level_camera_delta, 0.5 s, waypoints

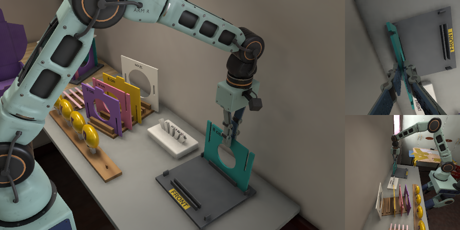R 174 562 682, 0 100 0, -81 0 -58, 8. Base. Camera 718, 1 58 82, 100 -2 0

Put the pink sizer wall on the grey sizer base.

R475426518500498500521 B500500500
